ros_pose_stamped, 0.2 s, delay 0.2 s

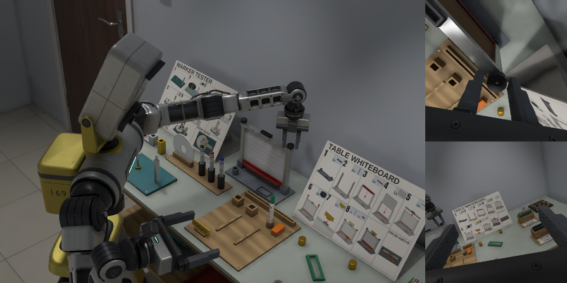R 345 -298 480, 81 58 -7, 57 -82 -10, 110. L 553 480 224, 1 0 -100, 100 -6 1, 33. Base. Camera 468 -1180 1310, -10 83 -55, 99 13 2
right_pose: {position: {x: 0.3447, y: -0.2981, z: 0.4798}, orientation: {x: -0.707, y: -0.189, z: -0.639, w: 0.238}}
right_gripper: {position: 0.1100}
left_pose: {position: {x: 0.5526, y: 0.4796, z: 0.2244}, orientation: {x: 0.727, y: 0.687, z: 0.002, w: 0.004}}
left_gripper: {position: 0.0331}
base: {forward: 0.0000, left: 0.0000, turn_left: 0.000}

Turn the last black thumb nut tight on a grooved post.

right_pose: {position: {x: 0.3447, y: -0.2981, z: 0.4799}, orientation: {x: -0.707, y: -0.189, z: -0.639, w: 0.238}}
left_pose: {position: {x: 0.5524, y: 0.4795, z: 0.2243}, orientation: {x: 0.368, y: 0.930, z: 0.004, w: 0.003}}
base: {forward: 0.0000, left: -0.0001, turn_left: 0.000}
